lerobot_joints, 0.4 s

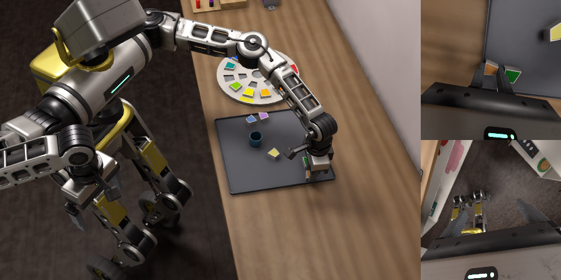R joints -4 113 34 128 -54 97 -132, 279 -291 292, 0 0 -100, 0 -100 0, 110. L joints 88 19 -110 45 -76 74 -119, 598 203 27, 0 0 -100, -59 80 0, 26. Torso joints 375. Base. Camera 779 -609 1172, -34 52 -78, 85 52 -3
{"right_j1.pos": -4.4, "right_j2.pos": 113.2, "right_j3.pos": 34.4, "right_j4.pos": 127.5, "right_j5.pos": -53.7, "right_j6.pos": 96.9, "right_j7.pos": -132.1, "right_grip.pos": 100, "left_j1.pos": 88.0, "left_j2.pos": 18.9, "left_j3.pos": -110.5, "left_j4.pos": 45.3, "left_j5.pos": -76.3, "left_j6.pos": 73.7, "left_j7.pos": -118.8, "left_grip.pos": 24, "t1.pos": 374.9, "forward.pos": 0.0, "left.pos": 0.0, "turn_left.pos": 0.0}

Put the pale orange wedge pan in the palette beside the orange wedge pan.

{"right_j1.pos": -4.5, "right_j2.pos": 113.3, "right_j3.pos": 34.4, "right_j4.pos": 127.5, "right_j5.pos": -53.7, "right_j6.pos": 96.9, "right_j7.pos": -132.0, "right_grip.pos": 100, "left_j1.pos": 91.8, "left_j2.pos": 22.6, "left_j3.pos": -110.2, "left_j4.pos": 51.3, "left_j5.pos": -76.4, "left_j6.pos": 75.9, "left_j7.pos": -116.3, "left_grip.pos": 20, "t1.pos": 374.9, "forward.pos": 0.0, "left.pos": 0.0, "turn_left.pos": 0.0}
